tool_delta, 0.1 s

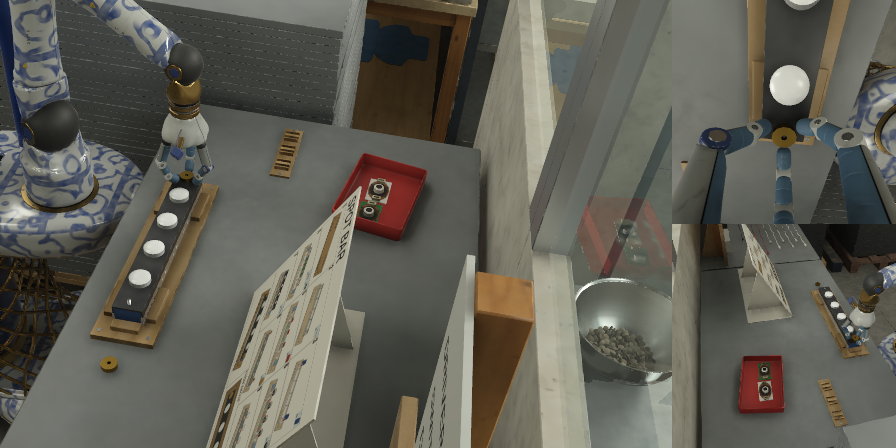R -203 1042 1329, 1 100 0, -85 1 53, 33, tips 0 -25 147, 22 12 147, -21 12 147. Base. Camera 1110, 6 65 76, 100 -10 0

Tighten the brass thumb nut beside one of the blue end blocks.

R500500500500500498499i500500500m500500500 B500500500
